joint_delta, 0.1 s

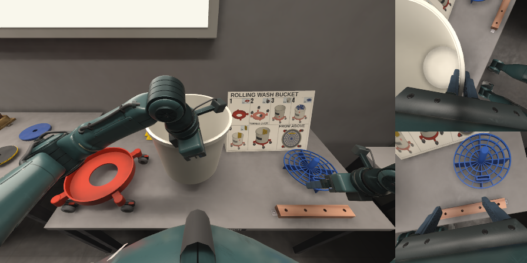R joints -34 61 26 124 57 -71 18, 361 -427 164, 41 1 -91, 1 -100 0, 94. L joints 67 20 -61 121 64 -101 6, 388 -10 309, 26 -29 -92, -96 -18 -21, 11. Torso joints 395. Base. Head 0 42. Camera 113 0 629, 74 0 -67, 0 -100 0

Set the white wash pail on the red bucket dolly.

R499499501501499500500500 L573484452490503505627489 B500500500 E500500
